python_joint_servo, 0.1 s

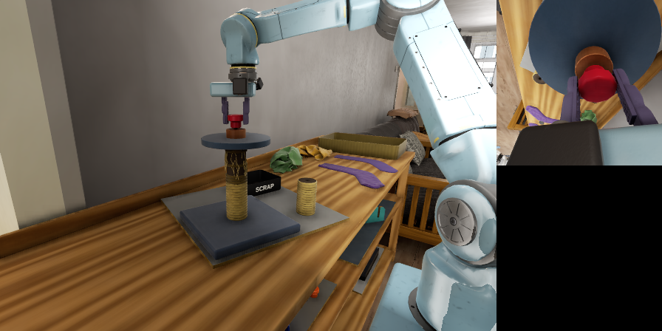R joints 50 33 71 91 -61 95 -120, 541 -39 296, 0 0 -100, 89 45 0, 38. Torso joints 434. Camera 127 489 361, 58 -77 -26, -80 -60 0
arm.servo_j([0.871, 0.581, 1.243, 1.587, -1.059, 1.650, -2.100])
arm.gripper.move(0.038)
torso.move(0.434)

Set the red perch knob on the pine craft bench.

arm.servo_j([0.906, 0.698, 1.402, 1.557, -1.244, 1.783, -2.492])
arm.gripper.move(0.029)
